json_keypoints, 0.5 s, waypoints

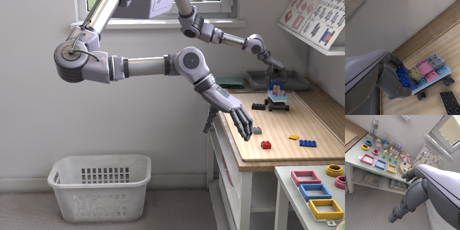R 398 -405 254, 0 0 -100, 100 0 0, 96, tips 15 -12 123, 26 105 124, 5 106 125, -16 106 122, -40 102 103. L 433 621 115, 0 0 -100, -95 -33 0, 57, tips 13 -11 124, 24 -83 125, 5 -83 125, -12 -43 55, -28 -40 51. Base. Camera 623 -1585 732, -29 90 -34, 95 31 -1
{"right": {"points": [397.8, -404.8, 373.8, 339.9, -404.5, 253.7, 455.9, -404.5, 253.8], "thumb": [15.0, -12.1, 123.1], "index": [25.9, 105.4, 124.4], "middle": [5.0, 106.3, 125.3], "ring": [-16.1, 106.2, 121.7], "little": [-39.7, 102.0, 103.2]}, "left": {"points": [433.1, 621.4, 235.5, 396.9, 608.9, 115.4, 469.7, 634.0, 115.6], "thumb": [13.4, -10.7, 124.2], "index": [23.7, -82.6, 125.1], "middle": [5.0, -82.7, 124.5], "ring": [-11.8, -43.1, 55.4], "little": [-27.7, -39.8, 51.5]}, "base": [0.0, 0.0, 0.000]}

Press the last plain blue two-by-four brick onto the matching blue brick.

{"right": {"points": [396.9, -406.3, 374.5, 338.9, -406.3, 254.5, 454.9, -406.2, 254.4], "thumb": [15.0, -12.0, 123.1]}, "left": {"points": [427.4, 616.4, 219.0, 397.3, 605.4, 99.3, 456.0, 625.7, 98.7], "thumb": [18.5, -54.8, 111.6], "index": [22.8, -62.2, 122.3], "middle": [5.0, -60.9, 119.2], "ring": [-11.7, -43.2, 55.3], "little": [-27.3, -39.5, 51.7]}}
